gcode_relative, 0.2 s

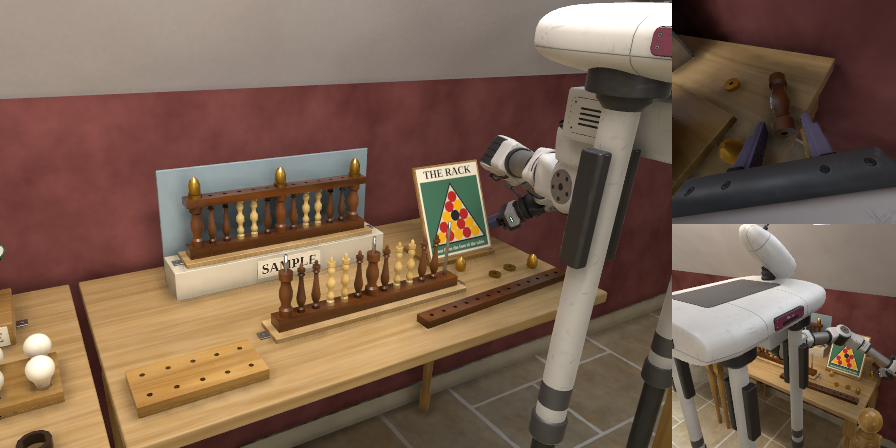R 803 -332 16, 66 52 -55, 62 -78 1, 46. Base. Camera -353 861 635, 80 -47 -36, -50 -87 3

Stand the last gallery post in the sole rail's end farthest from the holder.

G91 G1 X0.0 Y0.0 Z0.0 A0.0 B0.0 C0.0 S6.4
